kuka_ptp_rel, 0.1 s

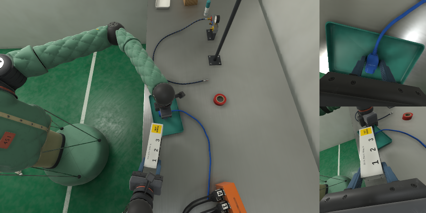R joints 60 44 -47 109 -80 71 -29, 761 -96 101, 7 77 -64, 100 -10 0, 52. L joints 80 39 -74 100 -97 101 73, 801 152 17, 0 0 -100, 24 -97 0, 42. Torso joints 463. Camera 828 -141 797, -6 39 -92, 100 6 -4

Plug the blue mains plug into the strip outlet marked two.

R: GRIP(38.0)
L: GRIP(17.0)
